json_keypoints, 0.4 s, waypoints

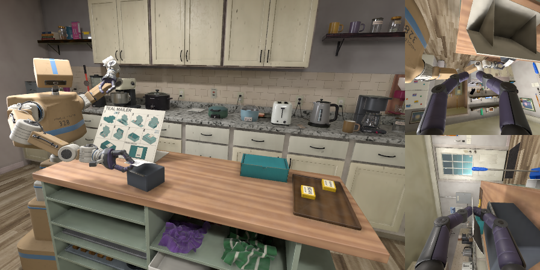R 713 -555 118, 95 -33 0, 0 1 -100, 0, tips 0 -6 145, 0 5 146. L 344 23 346, 4 -74 -67, 100 5 1, 13, tips 0 15 146, 0 -14 146. Base. Camera 1024 -1343 468, -4 96 -27, 100 5 3
{"right": {"points": [599.8, -516.3, 118.3, 713.3, -555.4, 128.2, 713.3, -555.3, 108.2], "thumb": [0.0, -5.6, 144.8], "index": [0.0, 4.8, 145.7]}, "left": {"points": [339.1, 112.5, 426.2, 360.1, 24.0, 346.2, 327.3, 22.5, 345.9], "thumb": [0.0, 15.1, 145.9], "index": [0.0, -14.4, 146.3]}, "base": [0.0, 0.0, 0.000]}

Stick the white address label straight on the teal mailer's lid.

{"right": {"points": [607.2, -488.1, 178.5, 721.7, -524.2, 187.2, 721.5, -524.0, 167.2], "thumb": [0.0, 17.2, 130.6], "index": [0.0, -29.4, 121.4]}, "left": {"points": [339.5, 112.6, 426.0, 360.8, 24.2, 346.0, 327.6, 22.7, 345.7], "thumb": [0.0, 15.4, 145.8], "index": [0.0, -14.7, 146.4]}, "base": [0.1, -0.1, 0.000]}
